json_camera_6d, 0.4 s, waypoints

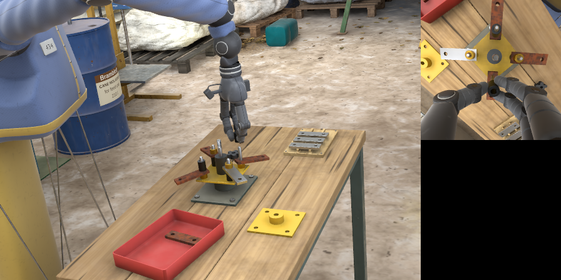R 80 -16 1757, 13 92 37, -35 -31 88, 8, tips 0 -15 175, 15 16 177, -15 15 177. Base. Camera 816, -12 -92 -37
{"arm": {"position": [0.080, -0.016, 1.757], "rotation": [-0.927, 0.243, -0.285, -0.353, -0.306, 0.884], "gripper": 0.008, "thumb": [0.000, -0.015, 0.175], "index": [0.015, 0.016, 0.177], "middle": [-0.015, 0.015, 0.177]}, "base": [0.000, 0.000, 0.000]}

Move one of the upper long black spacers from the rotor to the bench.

{"arm": {"position": [0.130, -0.008, 1.708], "rotation": [-0.927, 0.244, -0.286, -0.358, -0.336, 0.871], "gripper": 0.000, "thumb": [0.000, 0.002, 0.167], "index": [0.015, 0.001, 0.172], "middle": [-0.015, 0.003, 0.172]}, "base": [0.000, 0.000, 0.000]}
